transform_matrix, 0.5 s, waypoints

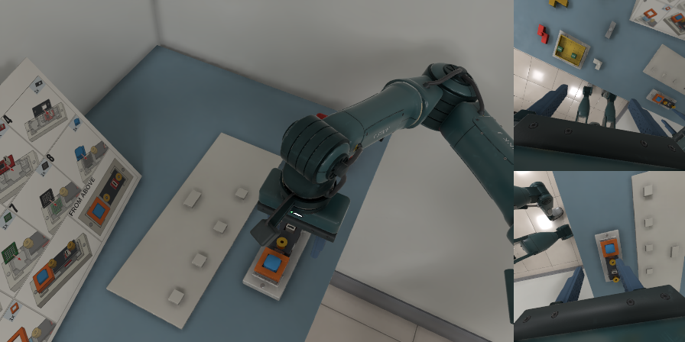R 385 -266 146, 0 1 -100, 97 -23 0, 58. L 507 89 329, 0 0 -100, 0 -100 0, 110. Base. Camera 393 62 739, 10 -59 -80, -98 -22 4
right matrix: 0.233 0.973 -0.001 0.385 0.973 -0.233 0.010 -0.266 0.010 -0.004 -1.000 0.146; gripper: 0.058
left matrix: 1.000 0.000 0.001 0.507 0.000 -1.000 0.000 0.089 0.001 0.000 -1.000 0.329; gripper: 0.110
base: 0.000 0.000 0.000

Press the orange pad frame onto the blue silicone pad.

right matrix: 0.241 0.971 -0.001 0.380 0.971 -0.241 0.002 -0.265 0.002 -0.001 -1.000 0.153
left matrix: 1.000 0.000 0.003 0.507 0.000 -1.000 0.001 0.089 0.003 -0.001 -1.000 0.329
